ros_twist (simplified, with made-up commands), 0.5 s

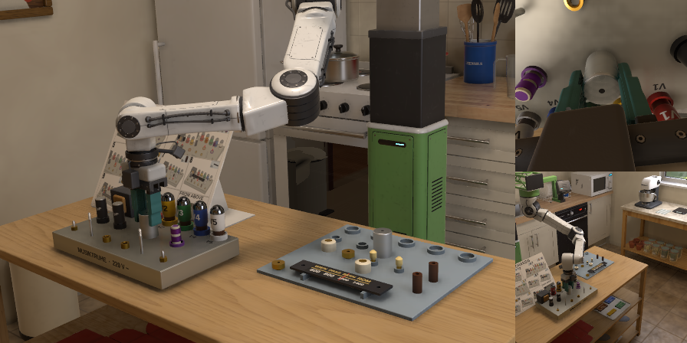R 802 -118 88, 1 0 -100, -2 -100 0, 38. Base. Camera 1754 1078 608, -71 -65 -27, -66 75 -5

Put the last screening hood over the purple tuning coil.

twist: {linear: {x: 0.000, y: 0.000, z: 0.016}, angular: {x: 0.00, y: 0.00, z: 0.00}}
gripper: {position: 0.048}
cmd_vel: {linear: {x: 0.000, y: 0.000}, angular: {z: 0.000}}
